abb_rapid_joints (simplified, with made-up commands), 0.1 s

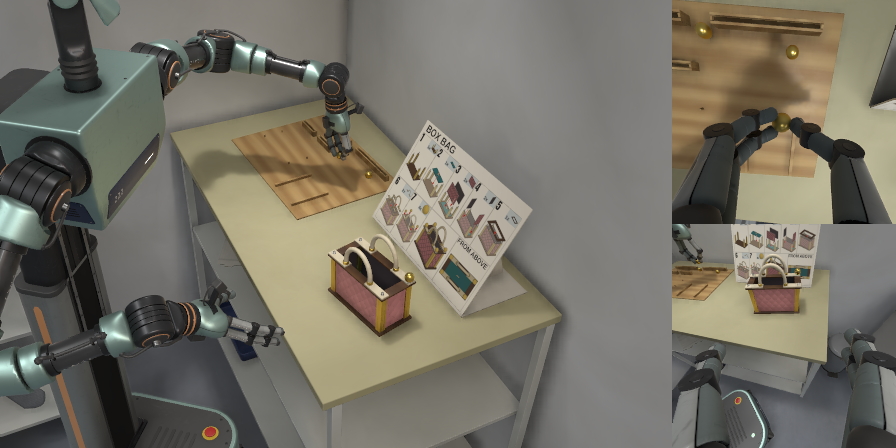R joints -21 46 136 70 -48 60, 411 -146 218, 50 70 -50, 81 -58 0, 126, tips 0 -75 146, 12 74 147, -12 74 147. L joints -9 74 89 68 -77 134, 412 609 115, 7 9 -99, 69 -72 -2, 12, tips 0 14 145, 12 -15 146, -12 -14 146. Torso joints 804. Base. Camera 795 -1101 1251, -18 76 -62, 97 23 1
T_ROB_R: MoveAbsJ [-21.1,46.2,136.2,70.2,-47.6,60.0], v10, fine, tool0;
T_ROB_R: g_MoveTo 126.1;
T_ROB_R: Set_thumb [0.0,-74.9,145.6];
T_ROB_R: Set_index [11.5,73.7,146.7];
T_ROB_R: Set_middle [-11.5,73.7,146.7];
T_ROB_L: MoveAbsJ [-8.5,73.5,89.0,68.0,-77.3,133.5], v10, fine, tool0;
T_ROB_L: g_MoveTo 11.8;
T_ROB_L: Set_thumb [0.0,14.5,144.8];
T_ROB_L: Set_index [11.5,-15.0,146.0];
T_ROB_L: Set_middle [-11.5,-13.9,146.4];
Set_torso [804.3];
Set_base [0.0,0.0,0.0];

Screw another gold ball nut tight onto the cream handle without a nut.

T_ROB_R: MoveAbsJ [-21.3,46.4,136.4,70.3,-47.4,60.0], v400, fine, tool0;
T_ROB_R: Set_index [11.5,73.6,146.8];
T_ROB_R: Set_middle [-11.5,73.6,146.8];
T_ROB_L: MoveAbsJ [-8.8,73.7,89.1,68.1,-77.1,133.6], v400, fine, tool0;
T_ROB_L: g_MoveTo 0.0;
T_ROB_L: Set_thumb [0.0,7.5,142.3];
T_ROB_L: Set_index [11.5,-10.5,144.2];
T_ROB_L: Set_middle [-11.5,-7.7,144.2];
Set_base [2.9,-49.8,-2.5];
